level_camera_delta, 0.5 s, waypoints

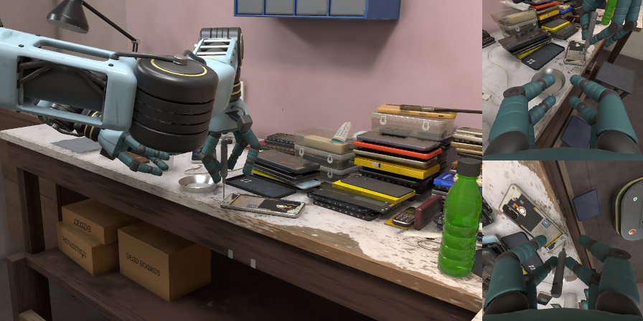R -22 276 919, 5 99 15, -89 11 -44, 44, tips 19 -30 131, 19 30 131, -19 10 129, -19 -14 131. L -156 293 1024, 89 42 -16, -17 0 -98, 20, tips 19 18 131, 19 -18 131, -19 -18 131, -19 18 131. Camera 1070, 0 27 96, 100 -1 0

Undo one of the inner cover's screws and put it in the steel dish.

R478501506501649501501i500500500m500485493r500518492 L500500500500500500499t500500499i500500499m500500499r500501499
